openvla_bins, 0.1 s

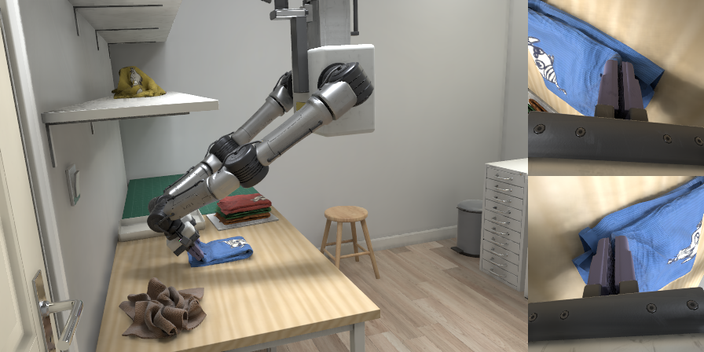R -243 229 1534, 62 72 31, 75 -66 6, 4. L -211 253 1404, 62 72 31, -75 66 -5, 3. Base. Camera 576, -6 -97 -22

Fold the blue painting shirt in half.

128 128 128 127 127 133 51 128 128 128 126 127 133 48 128 128 128
